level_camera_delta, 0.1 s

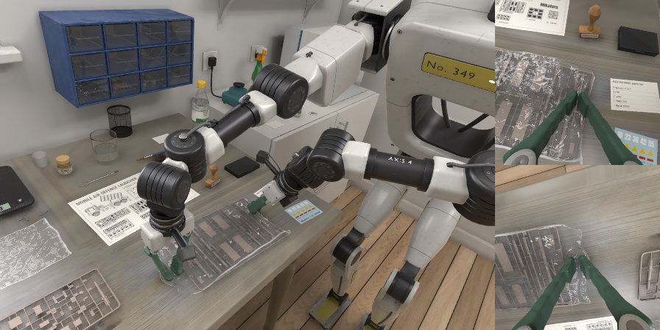R -99 616 471, 3 100 3, -72 4 -69, 7. L 92 595 689, -38 85 37, 69 0 73, 1. Camera 630, 7 55 83, 99 -12 0

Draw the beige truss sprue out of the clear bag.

R503505502501500499512 L501500501500500500499
